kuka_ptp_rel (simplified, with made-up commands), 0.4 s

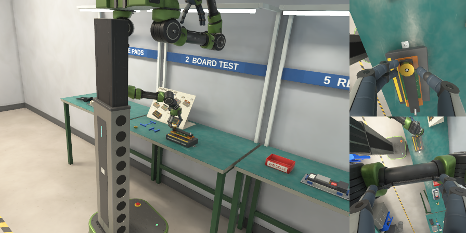R joints -2 77 129 -1 113 1, 266 -213 1619, 0 0 -100, 100 0 0, 126, tips 0 -75 146, 12 74 147, -12 74 147. L joints -33 -11 96 -25 -52 -140, 408 52 898, -1 1 -100, 100 -5 -1, 36, tips 0 27 145, 12 -26 146, -12 -27 146. Torso joints 823. Base. Camera -719 -1320 1572, 60 73 -32, 79 -61 6

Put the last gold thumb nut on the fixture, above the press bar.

R: PTP_REL {A1 -0.04, A2 0.03, A3 0.03, A4 -0.02, A5 -0.05, A6 0.03}
L: PTP_REL {A1 0.46, A2 -2.17, A3 7.16, A4 -2.52, A5 -7.58, A6 5.09}
L: GRIP(36.7)
L: SET_thumb({thumb_x 0.0, thumb_y 1.0, thumb_z -0.1})
